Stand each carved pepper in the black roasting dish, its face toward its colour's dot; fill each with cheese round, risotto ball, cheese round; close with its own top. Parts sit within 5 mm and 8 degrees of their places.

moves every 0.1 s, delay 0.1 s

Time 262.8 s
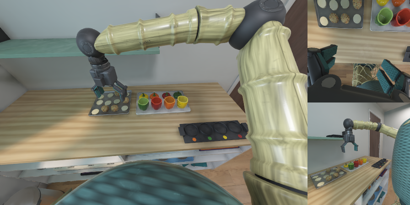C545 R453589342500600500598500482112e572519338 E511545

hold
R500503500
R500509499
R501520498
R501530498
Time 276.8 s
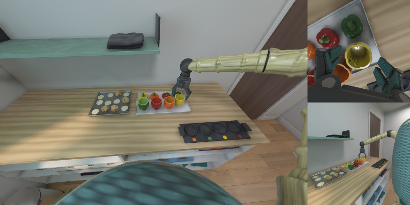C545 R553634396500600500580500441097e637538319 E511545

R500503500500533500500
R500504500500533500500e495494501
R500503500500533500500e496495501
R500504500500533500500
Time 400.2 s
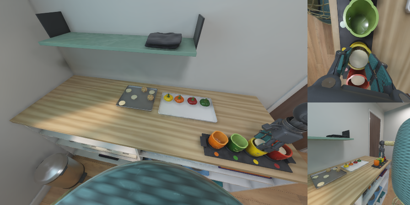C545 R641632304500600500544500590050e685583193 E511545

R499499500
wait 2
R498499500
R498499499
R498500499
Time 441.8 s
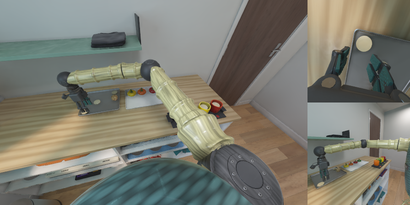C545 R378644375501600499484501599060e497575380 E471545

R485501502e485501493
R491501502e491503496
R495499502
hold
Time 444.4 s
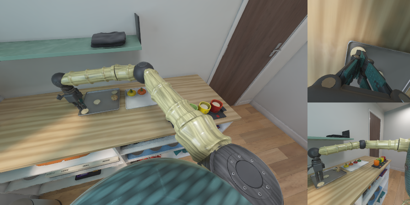C545 R370646375500600500484500599000e490577376 E471545

R500510499
R500513500
R500514500e499510500
R500510500
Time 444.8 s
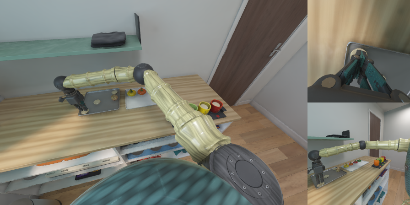C545 R370651375500600500484500599000e489578376 E471545

R501505503
R503502508
R504501512
R504501514
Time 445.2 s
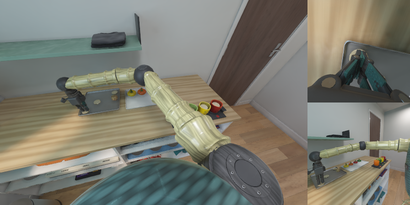C545 R371653377500600500484500599000e490581377 E471545

R503501510
R502501504
R501498501501500499540
R500492500501500499540e500498501
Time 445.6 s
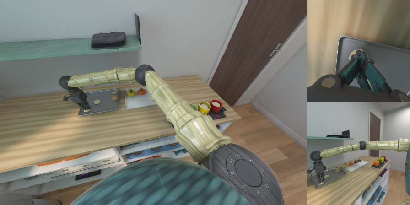C545 R372653381500600500484500599000e491580377 E471545

R499483499500500500540
R500475499500500500540
R500477500500500500527
R500488500
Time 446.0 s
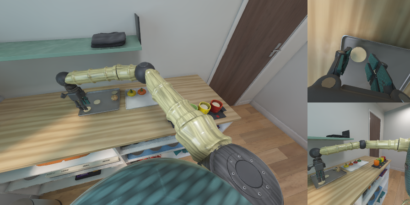C545 R372645381500600500484500599055e491577377 E471545

R500498500
hold
hold
hold
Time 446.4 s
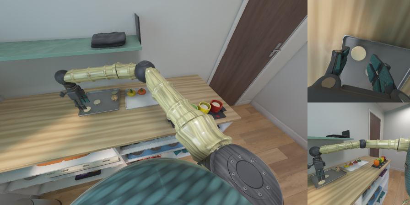C545 R372644381500600500484500599060e492575377 E471545

R500506500
R500513500e500509500
R500519500e500513500
R500522500e500515500
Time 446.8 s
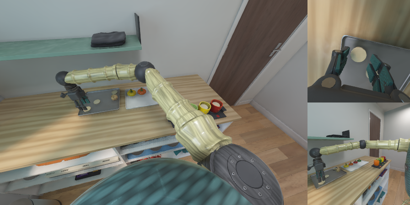C545 R372646381500600500484500599060e491576377 E471545

R500518500
R500513499
R500505500
hold
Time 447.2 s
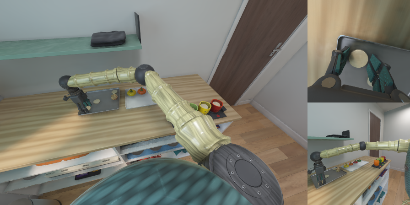C545 R372653381500600500484500599060e491580377 E471545

hold
R500499499500500500484
hold
R500500500
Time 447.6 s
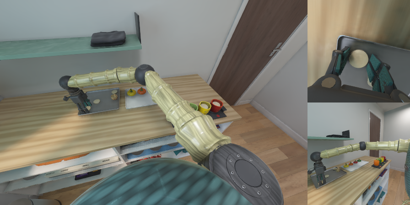C545 R372653381500600500484500599052e491580377 E471545

hold
hold
R500500500500500500494
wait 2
R500493500
R501486500
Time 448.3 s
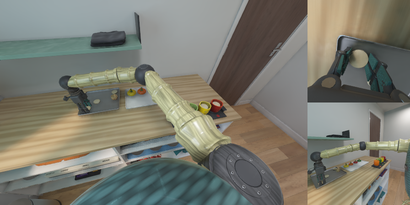C545 R372653381500600500484500599049e491580377 E471545

R505479500
R512477501e514490506
R529482504e530493513
R546490507e545493518
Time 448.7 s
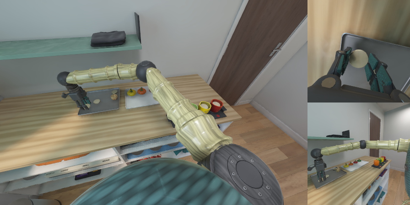C545 R375645381500600500484500599049e494576379 E471545

R558494509e555492519
R563496509e562496518
R565497509e562496515
R565496509e561494511
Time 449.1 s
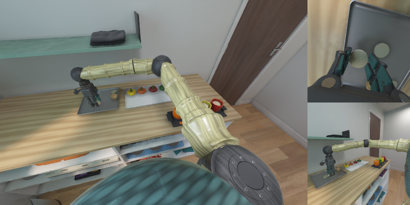C545 R398641384499600501484499599049e518572387 E471545

R565498508e563499508
R564497509e563497504
R565498509e564497501
R566497509e563500498
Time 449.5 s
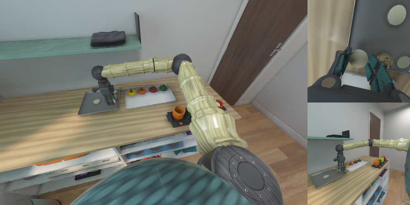C545 R426640388499600501484499599049e545570390 E471545

R565496509e564498494
R565499508e562501491
R565498509e563500487
R564496510e561500484
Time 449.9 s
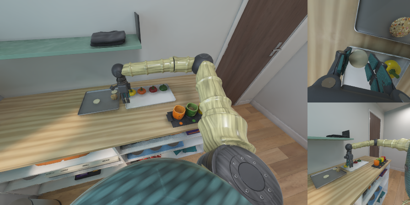C545 R454639392499600501484499599049e574571388 E471545

R565497509e560504481
R565497509e561501477
R565497508e558502474
R565494507e557505471
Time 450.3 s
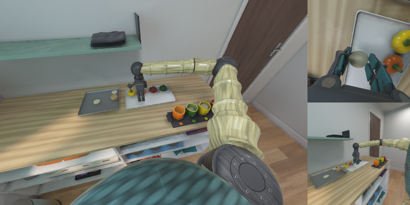C545 R482638397499600501484499599049e601571380 E471545

R563490504e556504468
R564490500
R563489495
R562488490499500499500
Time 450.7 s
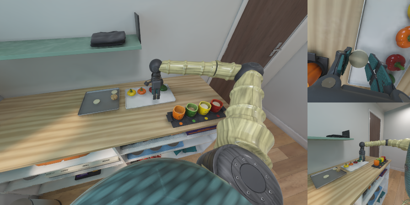C545 R510635398499600501484499599049e626573365 E471545

R561488485
R560489480
R555489476
R550490473
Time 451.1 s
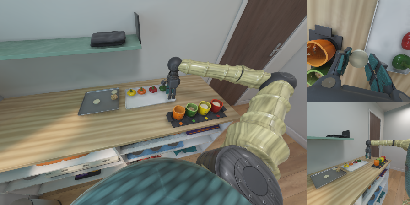C545 R537630392499600501484499599049e648576346 E471545

R543493472
R538496471
R533498473
R529499475
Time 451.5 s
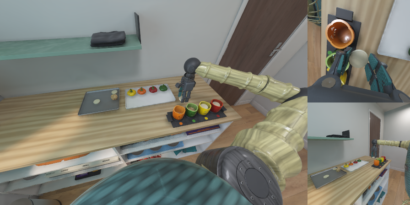C545 R557627380500600501484499599049e662582325 E471545

R523502478e516508467
R519505482e512505472
R513509488e508503480
R507511493
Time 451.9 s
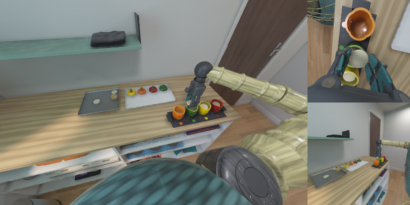C545 R568628371500600500484500599049e670586310 E471545

R503510496
R501507498
R500504499
hold
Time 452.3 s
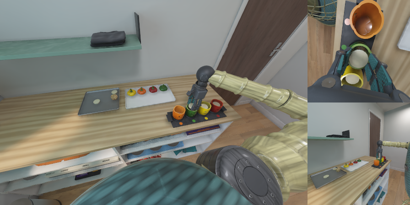C545 R570632369500600500484500599049e671587306 E471545

hold
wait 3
R499499500
hold
R499499500
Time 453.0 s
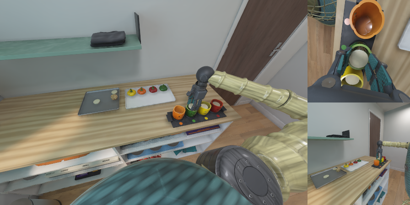C545 R570632369500600500484500599049e671587306 E471545

hold
hold
R499500500500500500514
hold
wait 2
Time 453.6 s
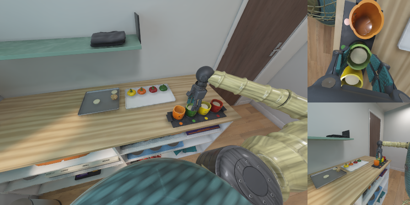C545 R570632369500600500484500599063e671587306 E471545

hold
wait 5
R500494499
R500488499
R499485500
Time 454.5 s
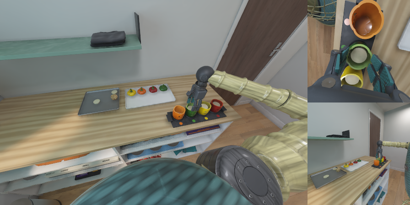C545 R570631369500600500484500599063e671587306 E471545

R499486500
R499491500
hold
hold
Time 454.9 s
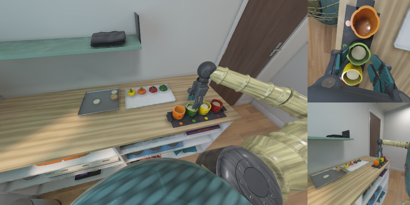C545 R570626369500600500484500599063e671587307 E471545

hold
hold
R498499500 B500500498
R497499501 B500500495
R496500501500499500500 B500500493
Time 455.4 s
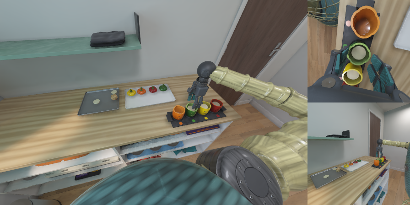C545 R569626369500600500484500599063e670587308 E471545

R495500501 B500500491
R493499502500499500500 B500500488
R490499503500498500500 B500500486
R488500504500498500500 B500500485
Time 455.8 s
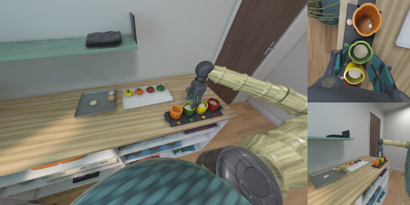C545 R567626370500600500483500598063e669586311 E471545

R486500505500497500500 B500500483
R484499505500497500500 B500500481
R482499505500497500500 B500500480
R480500506500497500500 B500500479
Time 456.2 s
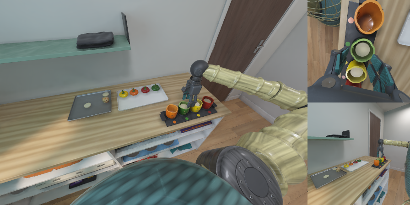C545 R560626372500600500478500598063e666584318 E471545

R479500506500496500500 B500500478
R478500506501496500500 B500500477
R477499506501496500500 B500500477
R475499506500495500500 B500500477
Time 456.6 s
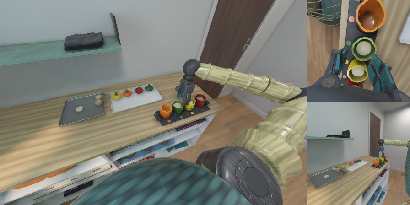C545 R551626375501600500473500596063e660581328 E471545

R474500506500495501500 B500500476
R475500505500496501500 B501500477
R476499504500496500500 B501500477
R474499505500495500500 B500500478
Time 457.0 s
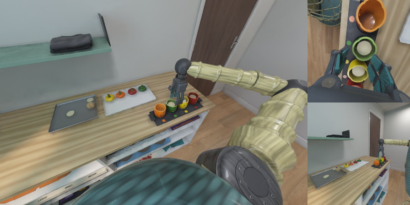C545 R540626378500600500466500594063e653578339 E471545

R475500503500495500500 B500500479
R476500502500496500500 B500500480
R476500503500496500500 B500500482
R478499503500496500500 B500500484
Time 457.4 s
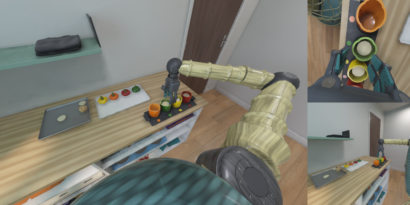C545 R530626379501600500460500592063e645575348 E471545

R479499502500497500500e486499516 B500500485
R481499501501497501500 B500500487
R483500500500497500500 B500500489
R485500500500497500500 B500500492
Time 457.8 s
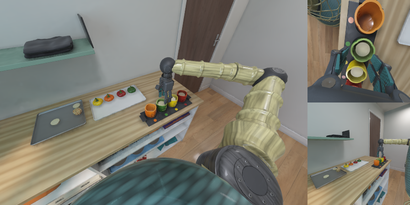C545 R521626380500600500455500589063e638573355 E471545

R487500500 B500500494
R490500500500499500500 B500500496
R493499500500499500500
R494499500500498500500
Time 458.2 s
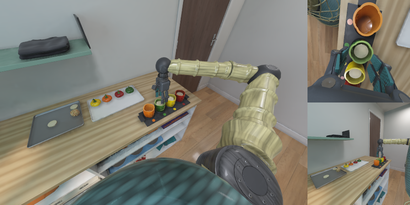C545 R516626380500600500453500588063e634572359 E471545

R495500500
R496500500
hold
hold
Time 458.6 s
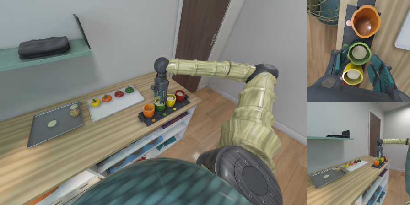C545 R514626381500600500452500587063e632571360 E471545

hold
R493500498
R484500497
R472501495
R461502493500500500497
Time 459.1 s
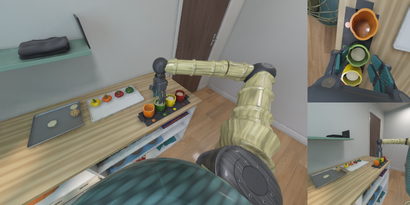C545 R511626380500600500452500587063e630571362 E471545

R450502491e454494530
R442502489e446493532
R438503488e440493531
R437503488e436495528
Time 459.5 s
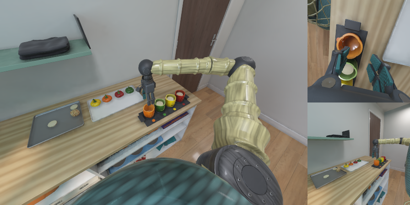C545 R491627376501600500452501587060e610567375 E471545

R437504489e437496524
R437506489e436496520
R437508489e434497516
R438508488e437501513
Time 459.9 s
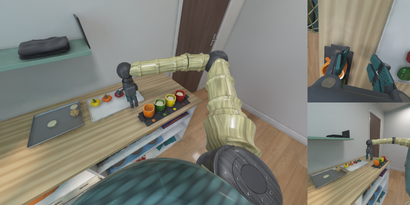C545 R463629371501600499452501587060e582565386 E471545

R438508488e435502509
R438508489e435501505
R437509489e436503502
R437508489501500501500e439504499
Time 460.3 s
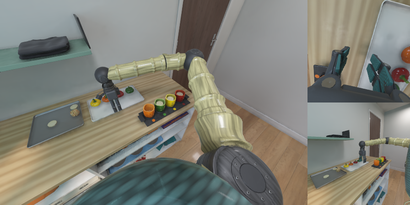C545 R436633366501600499452501587060e552565390 E471545

R437508489e437504495
R438508489e438507492
R438508489e440506489
R438506489e442506486
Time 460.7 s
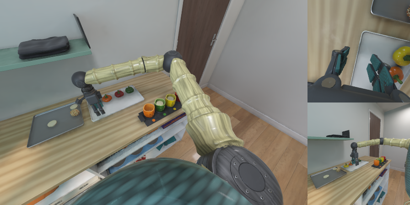C545 R409636361501600500452501587060e524567388 E471545

R437504489e440506482
R437503490e442506479
R437502490e441504475
R437502489e444505472
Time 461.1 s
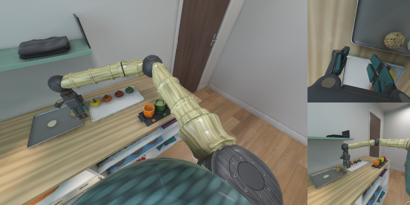C545 R382639356502600499452501587060e498570380 E471545

R438501490e446506469
R440501491e448507466
R446502491e452505465
R452504492e456506465
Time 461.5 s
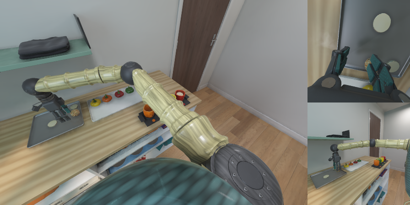C545 R355639351501600499452502587060e473573366 E471545

R459504494e465506468
R465505495e469507470
R472503497e475506474
R478502498e480505478
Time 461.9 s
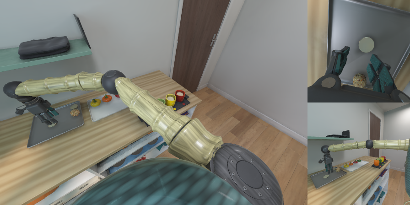C545 R336642347501600499452502587060e455576350 E471545

R485501500
R491501500501500501500
R496500500
hold
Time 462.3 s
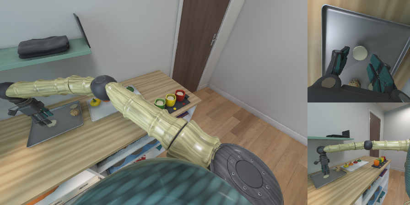C545 R329642346501600500452501587060e448577342 E471545

R500500501
hold
R500501500
R499506500
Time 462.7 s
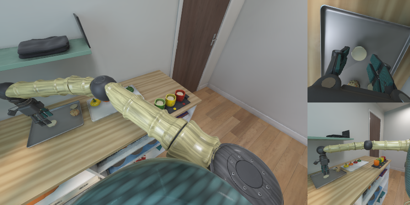C545 R328642346500600500452500588060e448577342 E471545

R499512501
R499518501
R499521500
R500517499
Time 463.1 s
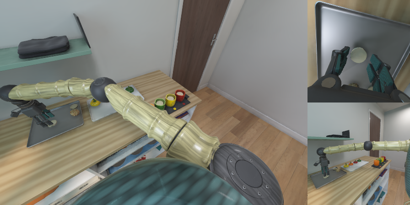C545 R328647347501600500452500588060e447579342 E471545

R500511500
Re502506501
hold
R500500500
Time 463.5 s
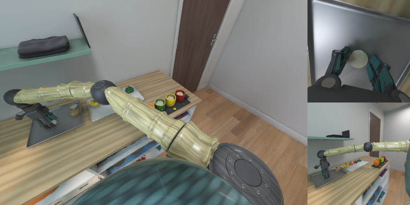C545 R328652346500600500452500587060e447582341 E471545

hold
R501500500500500500484
hold
hold
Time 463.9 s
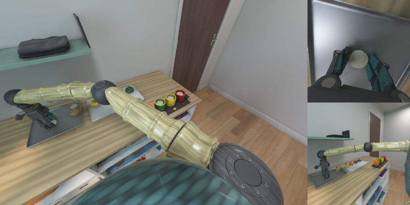C545 R328653346500600500452500588050e447582341 E471545

hold
hold
R500500500500500500493
R500500500500500500504
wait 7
R501500500
hold
